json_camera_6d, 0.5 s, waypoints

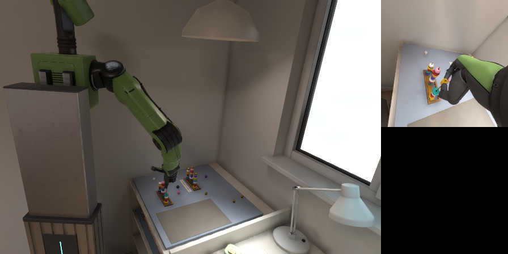R -128 322 1258, -19 90 39, 16 -36 92, 3, tips 18 33 106, 19 59 108, 6 44 66, -10 42 58. Base. Camera 1624, 7 -94 -33
{"arm": {"position": [-0.128, 0.322, 1.258], "rotation": [-0.969, -0.234, 0.077, 0.161, -0.363, 0.918], "gripper": 0.003, "thumb": [0.018, 0.033, 0.106], "index": [0.019, 0.059, 0.108], "middle": [0.006, 0.044, 0.066], "ring": [-0.010, 0.042, 0.058]}, "base": [0.000, 0.000, 0.000]}

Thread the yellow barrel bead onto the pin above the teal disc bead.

{"arm": {"position": [-0.130, 0.365, 1.273], "rotation": [-0.940, -0.271, 0.205, 0.294, -0.343, 0.892], "gripper": 0.000, "thumb": [0.018, 0.036, 0.105], "index": [0.018, 0.056, 0.107], "middle": [0.006, 0.044, 0.066], "ring": [-0.010, 0.042, 0.058]}, "base": [0.000, 0.000, 0.000]}
